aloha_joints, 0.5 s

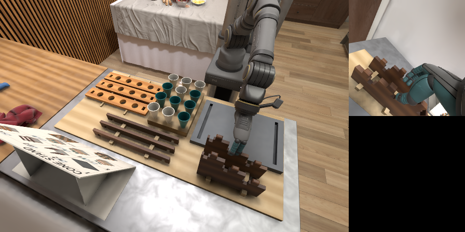R joints -24 35 -17 77 2 33 12, 631 115 167, 0 0 -100, 100 -1 0, 31, tips 13 18 105, 18 61 105, 3 61 105. Torso joints 514. Base. Camera 957 44 636, -59 -24 -77, -39 92 1
[-0.417, 0.608, -0.291, 1.344, 0.037, 0.575, 0.213, 0.38, 0.013, 0.018, 0.105, 0.018, 0.061, 0.105, 0.003, 0.061, 0.105, 0.514, 0.000, 0.000, 0.000]

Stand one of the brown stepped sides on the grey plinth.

[-0.413, 0.628, -0.276, 1.424, 0.046, 0.474, 0.208, 0.38, 0.013, 0.018, 0.105, 0.018, 0.061, 0.105, 0.004, 0.061, 0.104, 0.514, 0.000, 0.000, 0.000]
